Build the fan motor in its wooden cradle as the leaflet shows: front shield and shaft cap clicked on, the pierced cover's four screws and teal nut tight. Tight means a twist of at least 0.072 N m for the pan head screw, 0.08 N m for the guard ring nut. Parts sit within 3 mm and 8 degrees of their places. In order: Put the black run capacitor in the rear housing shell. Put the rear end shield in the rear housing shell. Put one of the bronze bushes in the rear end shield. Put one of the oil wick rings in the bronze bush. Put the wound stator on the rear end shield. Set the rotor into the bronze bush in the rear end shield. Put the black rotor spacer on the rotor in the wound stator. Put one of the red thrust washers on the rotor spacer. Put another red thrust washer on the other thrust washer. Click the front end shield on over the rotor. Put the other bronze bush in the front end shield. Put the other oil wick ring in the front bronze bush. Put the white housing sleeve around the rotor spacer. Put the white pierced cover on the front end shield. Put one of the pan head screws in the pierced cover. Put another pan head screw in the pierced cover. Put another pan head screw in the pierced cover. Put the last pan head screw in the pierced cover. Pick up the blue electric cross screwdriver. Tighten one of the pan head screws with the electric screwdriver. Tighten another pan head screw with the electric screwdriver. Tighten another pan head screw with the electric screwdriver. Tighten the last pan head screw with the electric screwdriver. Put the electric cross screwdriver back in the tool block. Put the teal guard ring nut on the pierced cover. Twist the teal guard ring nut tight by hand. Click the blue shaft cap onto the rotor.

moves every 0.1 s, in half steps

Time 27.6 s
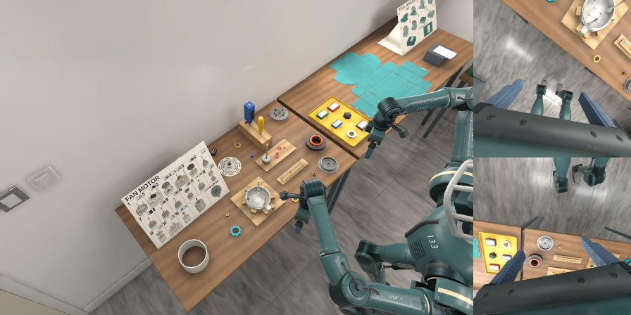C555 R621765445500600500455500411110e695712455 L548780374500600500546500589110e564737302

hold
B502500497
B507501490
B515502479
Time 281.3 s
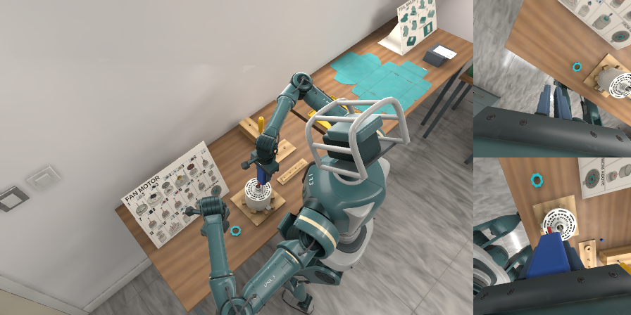C555 R513782420500600501434499575042e549720486 L470774358500600500548500588009e486734285

hold
R500508502
hold
hold
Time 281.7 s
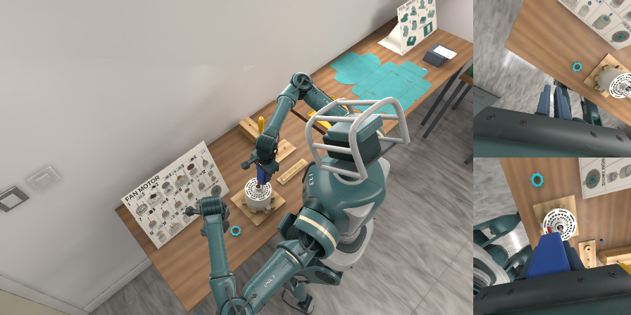C555 R513782420500600501433499575042e549720486 L470774358500600500548500588009e486734285

hold
R500504500500488500500
R500500500500476500500
R500496500500480500500
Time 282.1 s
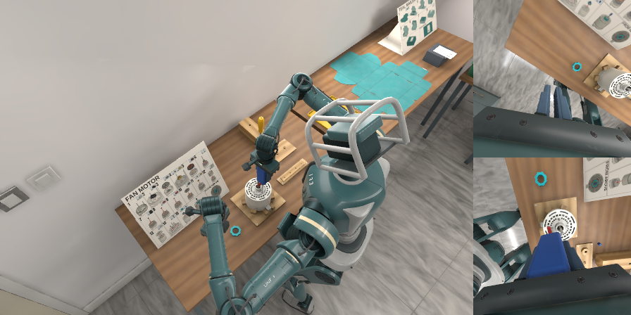C555 R513782420500600501426499567042e549721486 L470774358500600500548500588009e486734285

R500492500
R500488500
R500490500
R500494500
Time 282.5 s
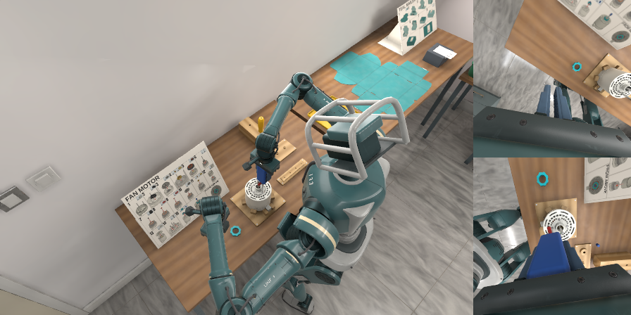C555 R513780420500600501425499566042e549720486 L470774358500600500548500588009e486734285

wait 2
R500498500
R500496500500502500500
R502488506498514500500
R507480514498526498500
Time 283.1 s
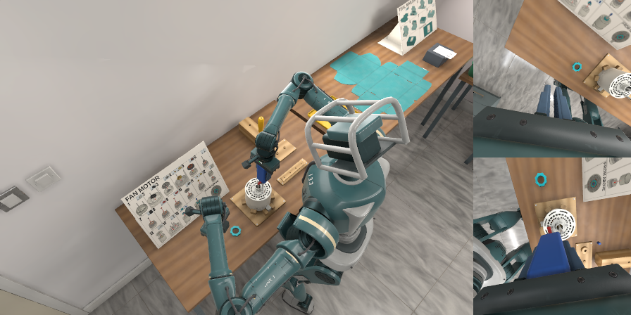C555 R513779421500600500430500571042e550720487 L470774358500600500548500588009e486734285

R510484528500522498500
R508492540
R498498540
R490498533
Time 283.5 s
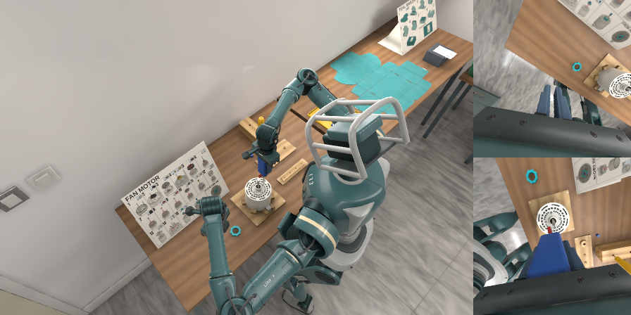C555 R514777429501600500435500576042e555719491 L470774358500600500548500588009e486734285

R491498519
hold
hold
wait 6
R500504500
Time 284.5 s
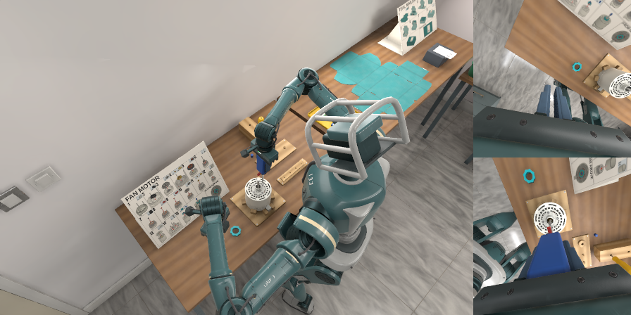C555 R513777430501600501435500576042e556720492 L470774358500600500548500588009e486734285

R500510500
R502512500
R500510500
R500508502
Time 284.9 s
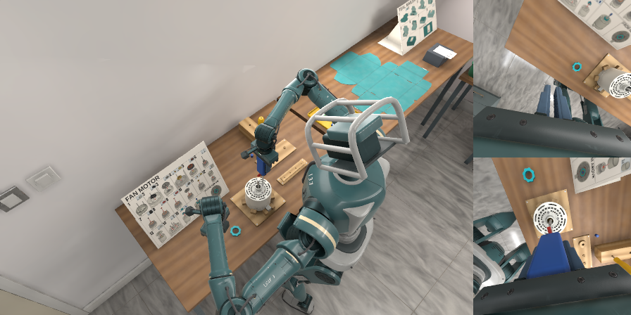C555 R513780430501600501435500576042e556721493 L470774358500600500548500588009e486734285

R500508500
hold
hold
R498504500
R498506500
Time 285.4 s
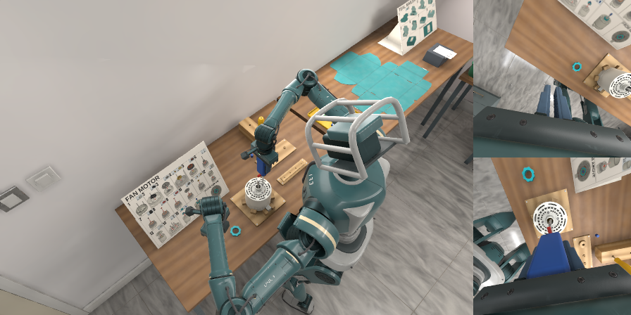C555 R513780430501600501435500576042e555721493 L470774358500600500548500588009e486734285

hold
R500508500
hold
hold
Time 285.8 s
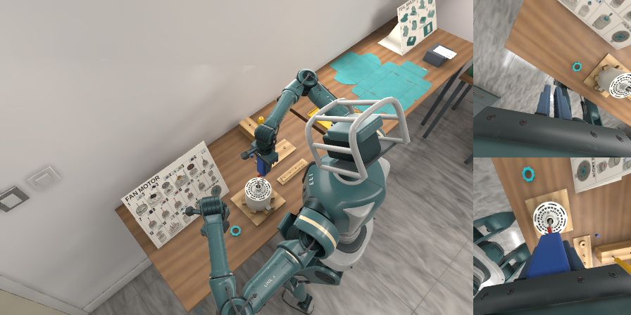C555 R513780430501600501435500576042e555721493 L470774358500600500548500588009e486734285

hold
hold
hold
hold
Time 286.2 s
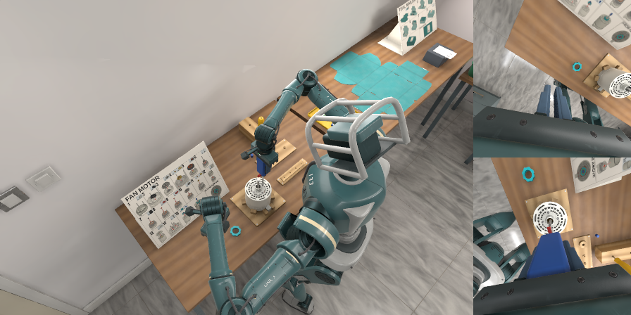C555 R513781430501600501435500576042e555721493 L470774358500600500548500588009e486734285

R498508500
hold
hold
R500508500
